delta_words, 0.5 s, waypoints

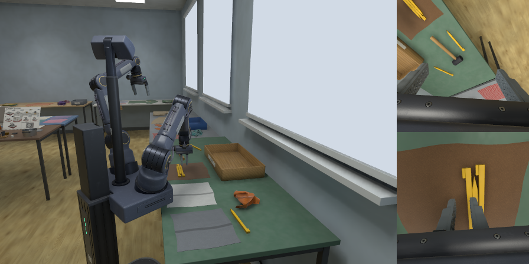R -95 607 1518, 0 100 0, -98 0 -18, 22. L -398 158 1704, 14 96 24, -87 0 49, 110. Base. Camera 688, 0 25 97, 100 0 0

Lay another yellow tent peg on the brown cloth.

R right 57 up 17 near 99 ccw 1 L right 0 tipaway 0 B500500500
